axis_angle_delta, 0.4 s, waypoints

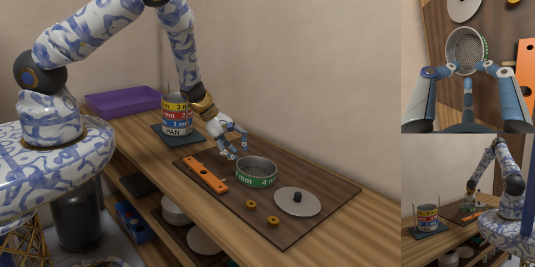R 510 -274 108, 37 -48 -80, -51 61 -61, 33, tips 0 -25 147, 21 12 147, -22 13 147. Base. Camera -156 -725 553, 66 61 -43, 69 -72 3

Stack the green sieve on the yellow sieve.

position: -0.3 0.3 -6.2; rotation: -0.59 0.81 0.07 0.5; gripper: 3.3; thumb: 0.0 0.0 0.0; index: 0.0 0.0 0.0; middle: 0.0 0.0 0.0
base: 0.0 0.0 0.0
